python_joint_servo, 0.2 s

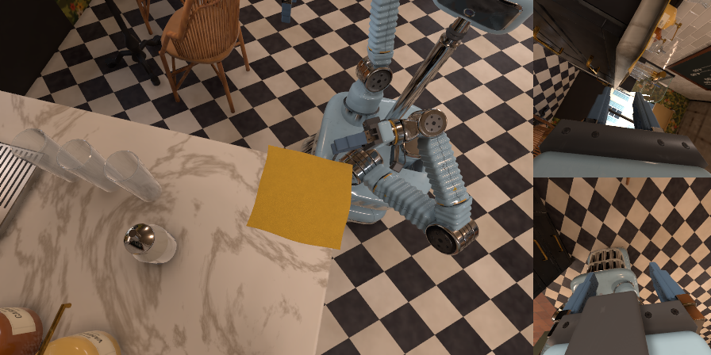R joints -21 8 2 74 -19 105 19, 424 -202 890, 0 0 -100, 0 -100 0, 94. L joints -36 -63 25 138 -67 81 -14, 184 317 940, 88 45 -14, -1 31 95, 40. Torso joints 235. Camera 275 695 1581, 9 -36 -93, -97 -25 0
right.servo_j([-0.364, 0.141, 0.033, 1.300, -0.337, 1.828, 0.332])
right.gripper.move(0.094)
left.servo_j([-0.630, -1.107, 0.433, 2.407, -1.168, 1.411, -0.243])
left.gripper.move(0.040)
torso.move(0.235)

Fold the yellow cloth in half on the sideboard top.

right.servo_j([-0.364, 0.141, 0.033, 1.302, -0.337, 1.826, 0.332])
left.servo_j([-0.640, -1.114, 0.434, 2.416, -1.167, 1.413, -0.257])
